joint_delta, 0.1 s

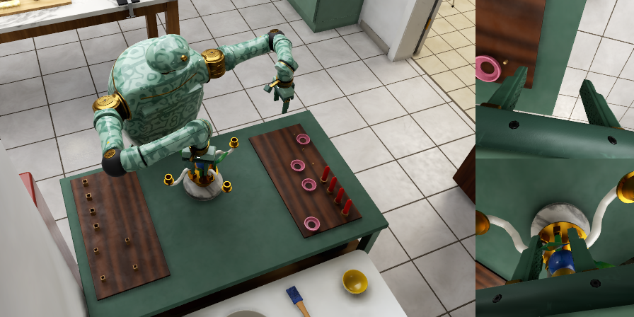R joints 118 27 -77 96 -129 136 66, 516 -105 179, 0 -1 -100, -70 -72 1, 34. L joints 114 87 -78 125 -128 135 -116, 394 398 123, 0 0 -100, -96 27 0, 70. Torso joints 177. Base. Camera 1358 -664 1509, -47 41 -78, 62 79 4

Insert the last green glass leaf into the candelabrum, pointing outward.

R494500500505497497505491 B500500500
